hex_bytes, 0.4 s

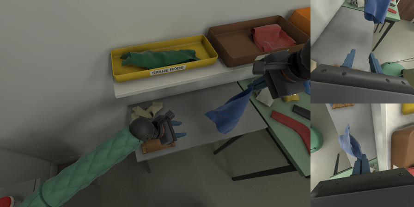R 304 377 290, -8 94 34, -22 -35 91, 2. L 96 606 240, 75 61 25, 28 6 -96, 41. Base. Camera 748, -2 85 52, 100 3 0

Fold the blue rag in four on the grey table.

800800800800800800FFF8008008008008008009FD800800800
